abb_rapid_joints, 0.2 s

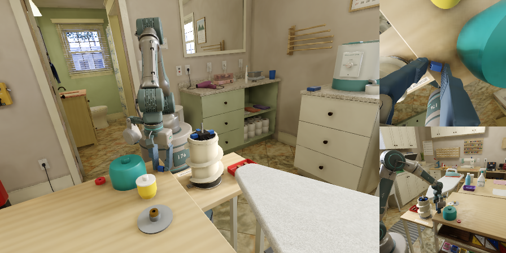R joints 38 23 111 -5 49 -153, 398 -312 119, -9 -2 -100, -88 -47 9, 33. Torso joints 70. Camera 947 -611 481, -71 62 -34, 68 73 -9
MoveAbsJ [38.2,23.5,111.1,-5.3,48.6,-153.0], vmax, fine, tool0;
g_MoveTo 33.0;
Set_torso [70.2];

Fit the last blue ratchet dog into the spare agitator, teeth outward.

MoveAbsJ [38.2,22.4,110.4,-5.2,50.3,-153.1], vmax, fine, tool0;
